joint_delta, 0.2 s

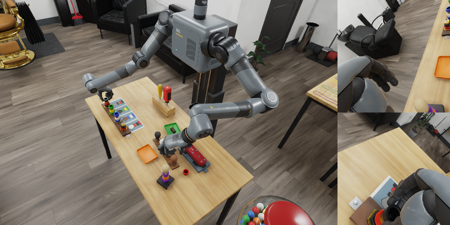R joints 36 9 16 42 -8 -107 163, 509 -390 85, 11 2 -99, -98 -14 -11, 28, tips 18 23 123, 25 66 124, 6 68 124, -14 43 56. L joints -13 61 8 119 77 -65 -24, 470 370 288, 0 0 -100, -76 65 0, 58, tips 17 -10 124, 27 -84 125, 6 -85 125, -13 -40 66. Torso joints 834. Base. Camera 813 811 1064, -42 -59 -69, -82 57 1

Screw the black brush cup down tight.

R502501499497500501497502t500500499i500502500m500501500r500500500 L500500500500500500500501t500500500i500500500m500499500r500500499 B500500500
